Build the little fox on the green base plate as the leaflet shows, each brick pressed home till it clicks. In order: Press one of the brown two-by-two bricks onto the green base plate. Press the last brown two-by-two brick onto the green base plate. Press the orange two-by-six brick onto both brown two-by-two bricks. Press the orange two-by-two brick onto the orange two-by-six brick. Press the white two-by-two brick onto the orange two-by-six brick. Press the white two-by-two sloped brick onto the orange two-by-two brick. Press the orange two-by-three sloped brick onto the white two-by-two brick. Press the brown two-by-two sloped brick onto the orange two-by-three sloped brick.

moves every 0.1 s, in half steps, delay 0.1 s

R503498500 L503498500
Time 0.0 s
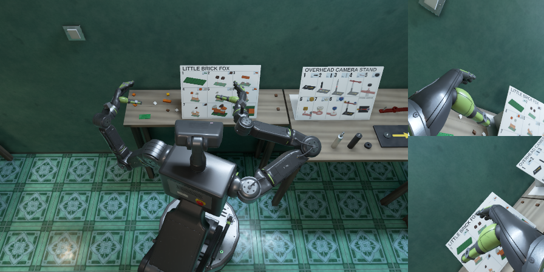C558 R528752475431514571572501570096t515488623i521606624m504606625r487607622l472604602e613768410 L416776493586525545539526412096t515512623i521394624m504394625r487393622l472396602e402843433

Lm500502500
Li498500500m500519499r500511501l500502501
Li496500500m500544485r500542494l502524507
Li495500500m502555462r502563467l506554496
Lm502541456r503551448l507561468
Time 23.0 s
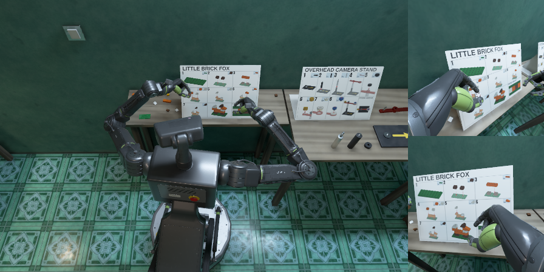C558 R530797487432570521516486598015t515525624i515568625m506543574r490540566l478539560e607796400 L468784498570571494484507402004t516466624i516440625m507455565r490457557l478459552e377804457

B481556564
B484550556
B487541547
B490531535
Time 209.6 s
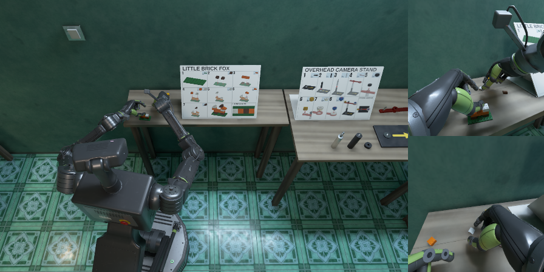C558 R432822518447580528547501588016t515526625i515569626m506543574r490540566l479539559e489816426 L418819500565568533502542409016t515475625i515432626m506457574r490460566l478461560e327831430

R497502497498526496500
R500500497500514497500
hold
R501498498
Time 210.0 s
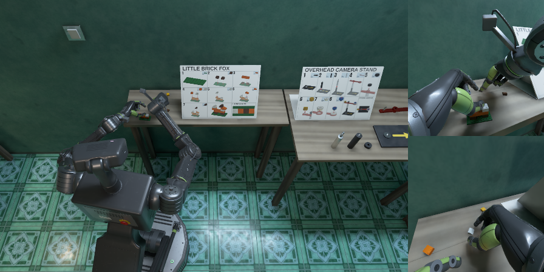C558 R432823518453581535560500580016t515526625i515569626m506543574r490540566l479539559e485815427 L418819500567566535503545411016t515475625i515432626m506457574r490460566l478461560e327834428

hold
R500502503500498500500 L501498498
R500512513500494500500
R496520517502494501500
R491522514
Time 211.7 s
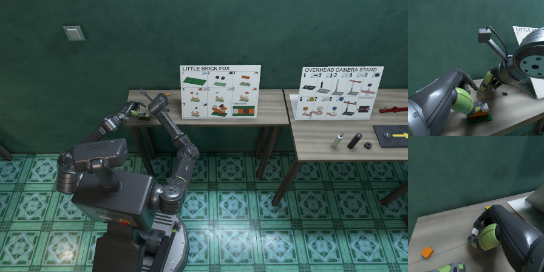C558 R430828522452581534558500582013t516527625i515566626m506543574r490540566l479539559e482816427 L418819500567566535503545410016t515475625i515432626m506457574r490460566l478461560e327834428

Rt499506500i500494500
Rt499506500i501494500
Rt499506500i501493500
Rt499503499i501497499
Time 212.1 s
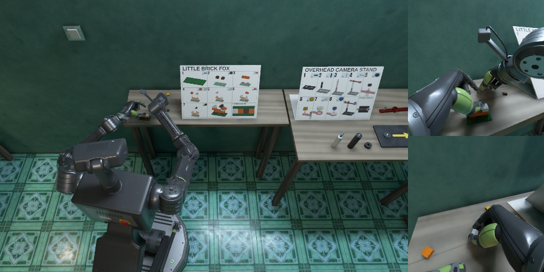C558 R430828522452581534558500582005t516532625i516560626m506543574r490540566l479539559e482816427 L418819500567566535503545410016t515475625i515432626m506457574r490460566l478461560e327834428

Rt499508497i501492497m500500499r500500499l500500499
Rt500514495i502487495m501500497r500500497l501500497
Rt500517494i502485494
R503500497500508500500i502486495m500500497r500500497l501501497 L496492499501502498500
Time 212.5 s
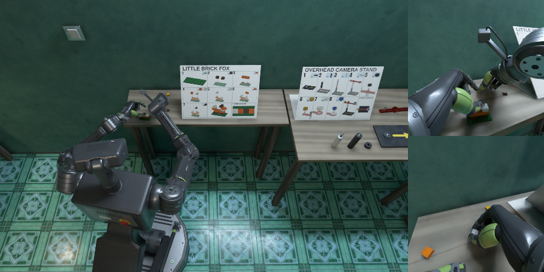C558 R430828522452581534558500582004t516533625i516558626m506544573r490540564l479539558e482816427 L418819500567566535503544410016t515475625i515432626m506457574r490460566l478461560e327834428

R501496496500524500500t500516495m500500497r500500497l501501497 L484480500503506500500e475478502
R498494496500534500500m500500497 L468472504503508500500e456464500
R495492496501538498500m500500497r500500497l500500498 L448470509501508498500
R497492495500538497500t501511497i502490497m500500497r500501497l500500498e470474514 L443484510501508498500
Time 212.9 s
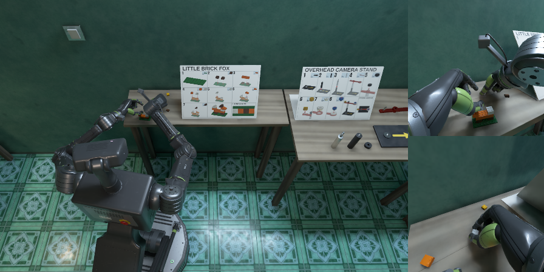C558 R430828522458581542571500570003t516533625i516558626m507544569r490540560l479540554e479816428 L413815501569565533500546411016t515475625i515432626m506457574r490460566l478461560e322830428

R497492495500538500500t501510497i501491497m500500497l500500498e478460521 L448504506501510498500
R500484497500538500500t501508498i501492498m500500497l500501499e476448522 L461516506501510498500
R501476496500538500500i501493498r500501499e469444521 L473516504501508498500
R501478496500538500500i501492498m500501499r500502499l500501500e461444519 L486508501501506498500
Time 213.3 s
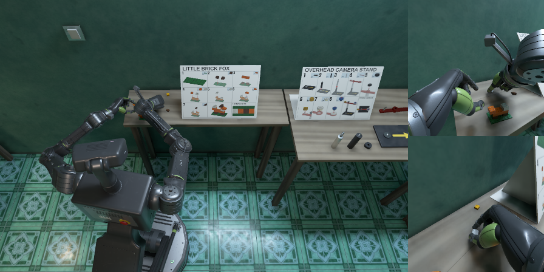C558 R430826522472581551588500547004t516533625i516559626m507544565r490541558l479540552e473809431 L403816503571564529494547412016t515475625i515432626m506457574r490460566l478461560e311823424

R501494496500538500500r500501500e456452513 L496504499
R501502496500538500500e447456511
R498506496500538500500e439458504
R500504497501530498500
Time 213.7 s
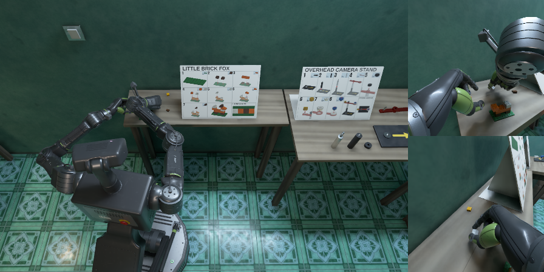C558 R430825522488581557598500521004t516533625i516559626m507545565r490542558l478541552e465798434 L402817503572563528493547412016t515475625i515432626m506457574r490460566l478461560e308821423

R500498497501514498500
R503498497
hold
hold
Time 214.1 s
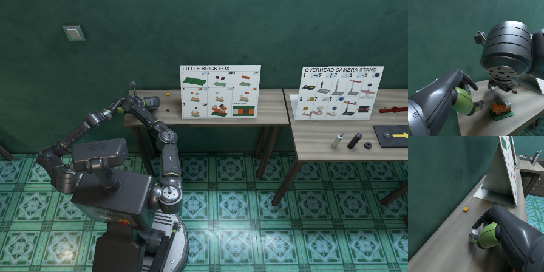C558 R430826522494581558599500511004t516533625i516559626m507545565r490542558l478541552e458795434 L402817503572563528493547412016t515475625i515432626m506457574r490460566l478461560e308821423

R500502497499500502500
R503508497
R503508497
R503504497
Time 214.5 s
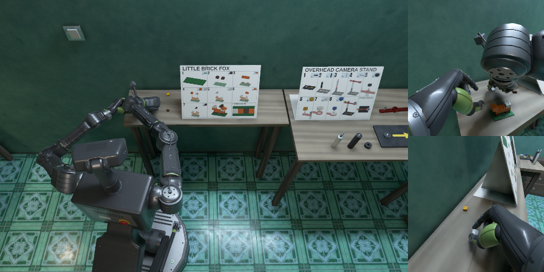C558 R430827521494581558599500511004t516533625i516559626m507545565r490542558l478541552e458795434 L402817503572563528493547412016t515475625i515432626m506457574r490460566l478461560e308821423

R501502498
R501502498
hold
R501500496
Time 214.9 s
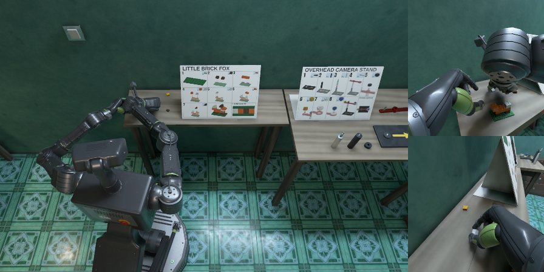C558 R430828522494581558599500511004t516533625i516559626m507545565r490542558l478541552e458796434 L402817503572563528493547412016t515475625i515432626m506457574r490460566l478461560e308821423

hold
Rt502508498
R501498498
hold
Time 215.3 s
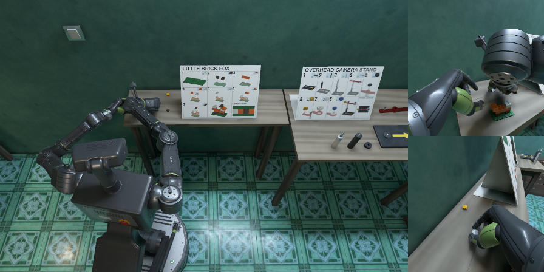C558 R430828521494581558599500511004t516533625i516559626m507545565r490542558l478541552e458796434 L402817503572563528493547412016t515475625i515432626m506457574r490460566l478461560e308821423

hold
R501498498
R501500498
hold
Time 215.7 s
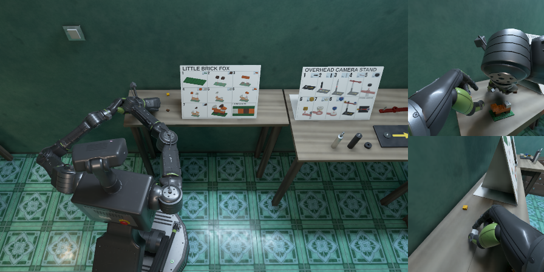C558 R430828521494581558599500511004t517533625i516559626m507545565r490542558l478541552e458796434 L402817503572563528493547412016t515475625i515432626m506457574r490460566l478461560e308821423

R503502497
hold
Rt501510497i502491497
R501502498t501511497i502490497m500500499r499501499
Rt501513496i502489496l500501499
Rt501514496i502487495m500500498
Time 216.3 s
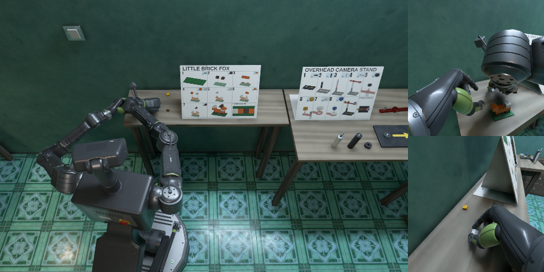C558 R430828521494581558599500511004t517533625i516558626m507545564r490543557l478541552e458796434 L402817503572563528493547412016t515475625i515432626m506457574r490460566l478461560e308821423

Rt501515495i502486494r500500499
Ri502485494
Rt500508498i501492498
Rt500499500i500500501m500500501
R501498498t500497500i500502500e500492500
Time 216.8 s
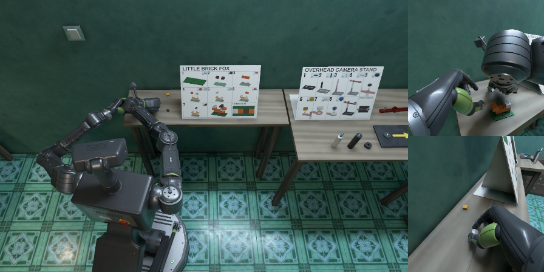C558 R430829521493581558599500511004t517533625i516558626m507545563r490543556l478542551e458796434 L402817503572563528493547412016t515475625i515432626m506457574r490460566l478461560e308821423

Rt500496500i500504500e502486501
R504498498t499492499i499510499m500500502r500499502l500499501
R503494497t498492499i499511499m500499505r500499504l501498505
R501486498t498493499i499510499m500500505l500499504e499484502 L500494497499492502500
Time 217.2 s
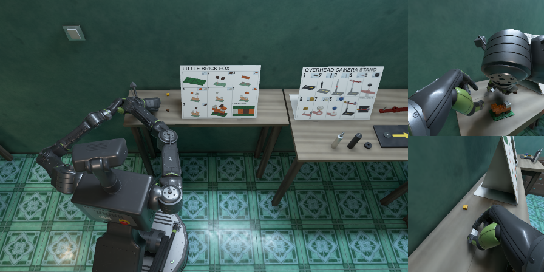C558 R430829521494581558599500511013t517526624i516565625m507545565r490542557l478541552e459795434 L402817503572563528493547412016t515475625i515432626m506457574r490460566l478461560e308821423

R501474498t498499500i499503500m499500506r500499507e503470503 L496488499495480503500
R504466493504494498500t499502501i499499501m499500505r500499505l501498503e523468506 L492478501492470504500
R507468480505482494500m500500502r500499504l501498503 L485468503491464505500
R513472459505474491500t500502500i500497500m500500502r500500502l501499503 L481460507491464505500
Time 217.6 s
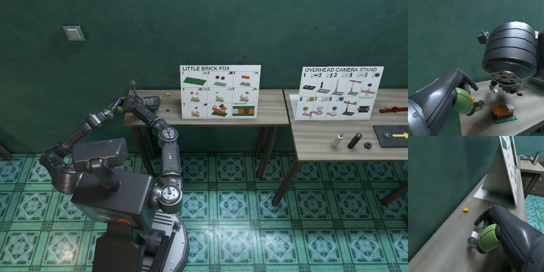C558 R430824521493581559599500512020t515523624i515571625m506544571r490541564l478540556e461790435 L400815504567566534503544410016t515475625i515432626m506457574r490460566l478461560e312824424

R518476437505470491500m500500502r500500501 L481454510492468504500
R522480417505470491500e601500491 L484452516490470502500
R525482401505470491500l500500501e606494482 L494450523490468502500
R527480392508470491500m500500501e597492477 L510456529489466504500
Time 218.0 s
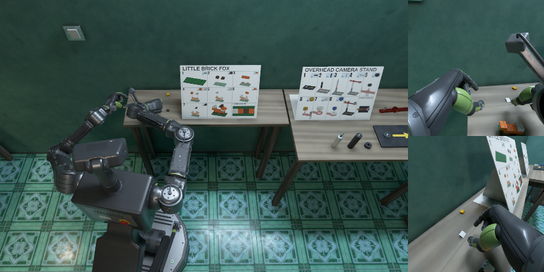C558 R433819509486579560594492532016t515525624i515569625m506544573r490540566l479539559e481790434 L396807507556570545525537411016t515475625i515432626m506457574r490460566l478461560e318824430

R530480389508470491500e595496470 L534470528487466503500
R527480398508468491500e584492468 L551484527489466501500
R523486413509468492500e575492466 L559502523490464500500e599484546
R518488432509468492500 L560514519488464498500
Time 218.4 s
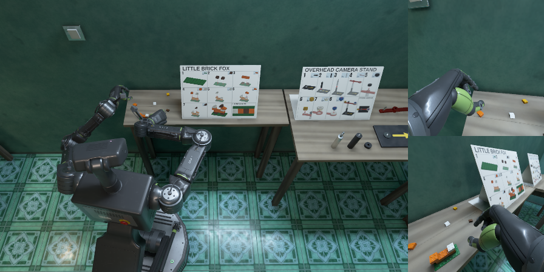C558 R439816487478577561584483552016t515525624i515569625m506544574r490540566l478539560e502788428 L401800513543574551546530417016t515475625i515432626m506457574r490460566l478461560e336819443

R511490452508468494500 L558520512488466498500
R508496465509468495500 L556530508490466500500
R505498475511468493500 L554532503491466498500
R503500484512468495500 L551534501490466497500
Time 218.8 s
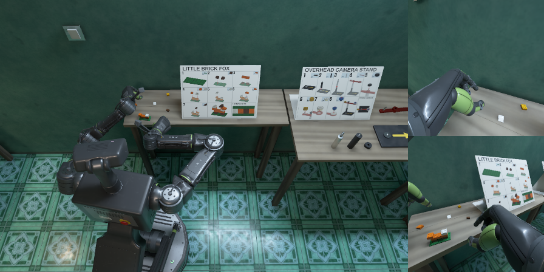C558 R441814475468574560568475568016t515525624i515569625m506544574r490540566l478539560e514787421 L413806517531578554567523429016t515475625i515432626m506457574r490460566l478461560e356817449

R501500493511468496500 L547536500489466494500
R501500496511466496500 L543536502491466495500
R501500496513466497500 L538536501491468495500e569482495
R501500496513468497500 L531532500491468492500e559474497
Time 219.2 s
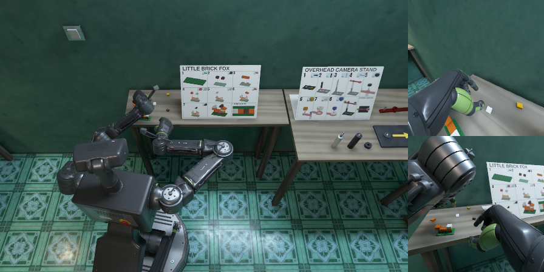C558 R441814473457570557549466580016t515525624i515569625m506544574r490540566l478539560e525788412 L423814517519582555583516447016t515475625i515432626m506457574r490460566l478461560e374816448

R500500497511468499500 L526528500491466492500e554466498
R500500497513466500500 L520526501491466492500e552464497
R497504497513466500500 L516520503492468491500e549460497
R497504497511472499500 L512516502492468491500e544458495
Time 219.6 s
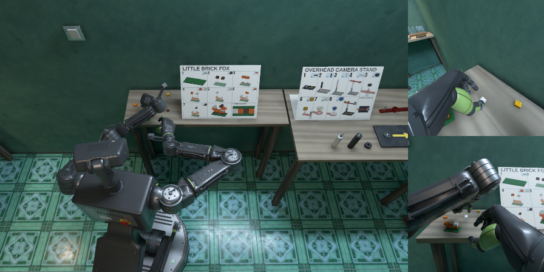C558 R441814472444566551528458586016t515525624i515569625m506544574r490540566l478539560e533789402 L429821517510584553594509468016t515475625i515432626m506457574r490460566l478461560e387809448

R497500497506484499500 L506512502492468491500e544454495
L502508501494472492500e539458494
L499502502497484495500
R497498500
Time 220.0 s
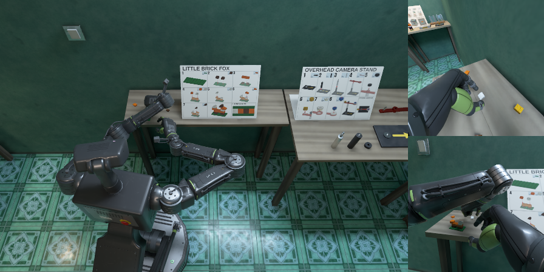C558 R441815472438564546517453587016t515525624i515569625m506544574r490540566l478539560e536790398 L431824518504587550600501490016t515475625i515432626m506457574r490460566l478461560e396800447

hold
L497498497
hold
hold
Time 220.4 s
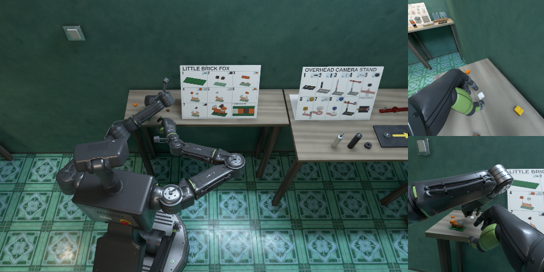C558 R441815472438564546517453587016t515525624i515569625m506544574r490540566l478539560e536790398 L431824518503587550600500493016t515475625i515432626m506457574r490460566l478461560e396799446

hold
hold
R496498499 L496498499
R494498498
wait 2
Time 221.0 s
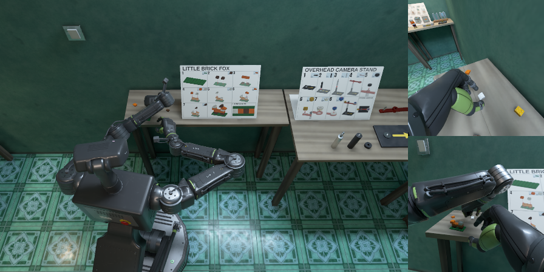C558 R440815472438564546517454587016t515525624i515569625m506544574r490540566l478539560e535790399 L430824518503587550600501493016t515475625i515432626m506457574r490460566l478461560e396799446

L497496497
hold
L495506503
L491516511501500498500
L491522514
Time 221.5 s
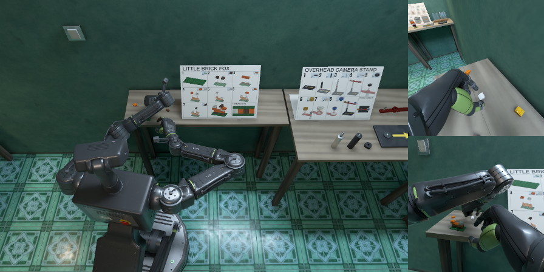C558 R440815472438564546517454587016t515525624i515569625m506544574r490540566l478539560e535790399 L430825518503587550600501493016t515475625i515432626m506457574r490460566l478461560e396800446

L496522515
L500516510
L499506502
hold
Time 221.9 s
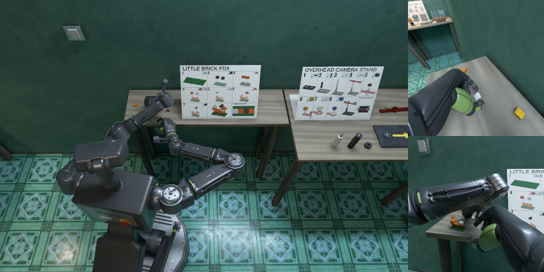C558 R440815472438564546517454587016t515525624i515569625m506544574r490540566l478539560e535790399 L429830522504587550600500492016t515475625i515432626m506457574r490460566l478461560e397800446

L496502499
hold
hold
L497504500
Lt499499499
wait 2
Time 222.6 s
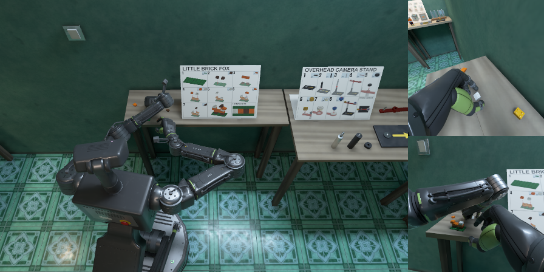C558 R440815472438564546517453587016t515525624i515569625m506544574r490540566l478539560e535790399 L429830522504586550600500492015t515474624i515432625m506457574r490460566l478461560e397801446

Lt499498500i500502500
L498502499t499497500i500505500
hold
Lt500496500i500506500
Li500506500
Lt500496501i501506500
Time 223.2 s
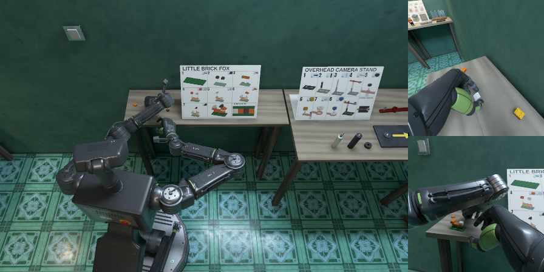C558 R440815472438564546517454587016t515525624i515569625m506544574r490540566l478539560e535790399 L429830522504586550600500493010t515471624i515436626m506456574r490460566l478461560e397800446

Lt500497500i501507499
Lt500496500i501507499
Lt499498499i500504499
Lt500493498i501509497m500500499r500500498l501500499
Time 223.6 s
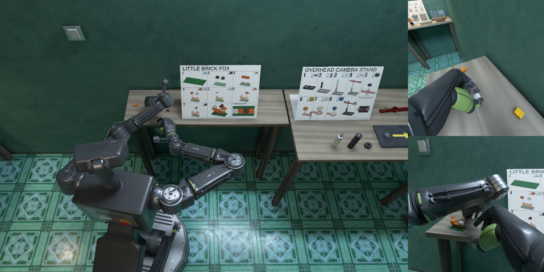C558 R440815472438564546517454587016t515525624i515569625m506544574r490540566l478539560e535790399 L429830522504586550600500492005t516468624i516440626m506456574r490460566l478461560e397800446

Lt500488496i502514495m500500497r500500497l501500497
Lt500485496i502514495
Li502514495m500500497r500500497l501500497
L496498499500510500500m500500497r500500497l501499497
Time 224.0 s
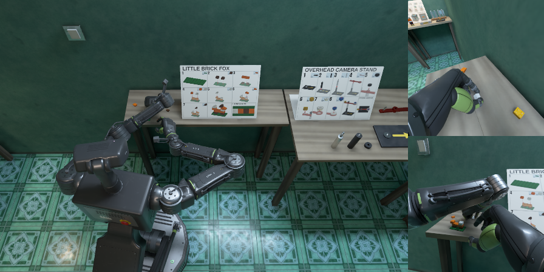C558 R440815472438564546517454587016t515525624i515569625m506544574r490540566l478539560e535790399 L429830522504586550600500492004t516468624i516442625m506456571r490460563l479461557e397800446

L494492498500526500500m500500497r500500497e447516521
L493490496500536503500t501486495m500500497r500500497l500500498e427510528
L494490498500538503500m500500497r500500497l500500498e427500525
L496492499500540500500t503489496i502511496m500500497l500500498e431502521
